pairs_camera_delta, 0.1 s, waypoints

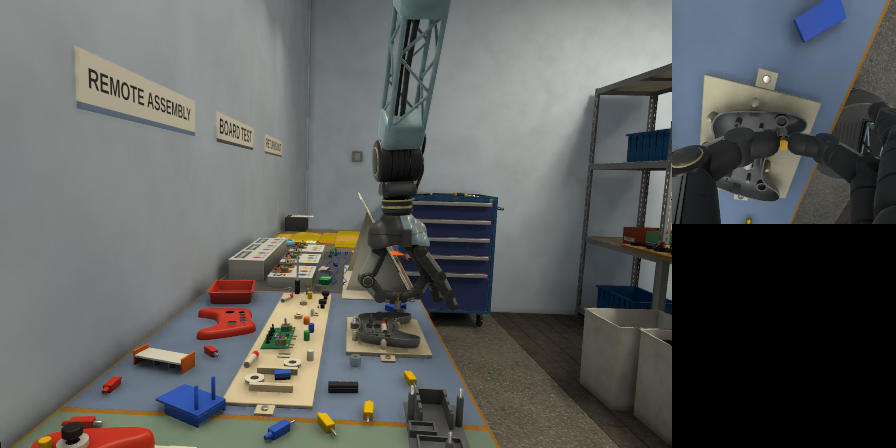R 124 154 876, 3 99 13, 98 -5 17, 6, tips 0 -16 157, 30 95 176, 0 13 159, -30 101 174. Camera 1103, 3 -99 -11

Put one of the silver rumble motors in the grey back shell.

position x=-1 y=+11 z=+2 rotation rx=+0.0 ry=-0.1 rz=+0.0 grip=-6 thumb thumb_x=+0 thumb_y=+4 thumb_z=-2 index index_x=+0 index_y=+0 index_z=+0 middle middle_x=+0 middle_y=-6 middle_z=-3 ring ring_x=+0 ring_y=+0 ring_z=+0
